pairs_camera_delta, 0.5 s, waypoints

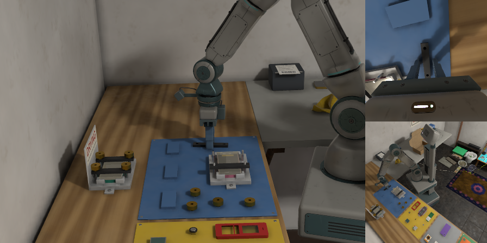R 82 60 1594, 4 92 38, 14 -38 91, 34. Camera 1484, -5 -92 -38

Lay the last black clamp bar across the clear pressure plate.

position x=+0 y=+1 z=+0 rotation rx=+0.2 ry=-0.5 rz=-0.3 grip=-24
